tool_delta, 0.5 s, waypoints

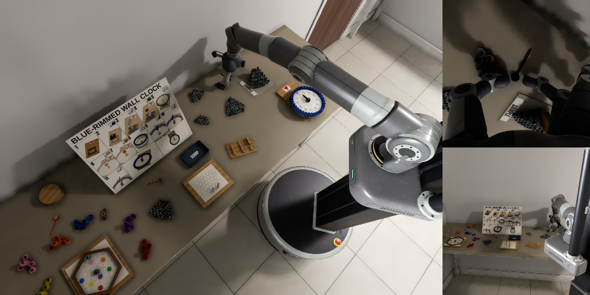R 121 1039 897, 0 100 0, 37 0 93, 23, tips 0 -24 158, 30 124 157, 0 22 161, -30 124 157. Base. Camera 1049, 7 90 43, 100 -8 0

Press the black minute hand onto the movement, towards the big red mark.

R499501504500500500492t500504500i500499500m500495500r500500500 B500500500
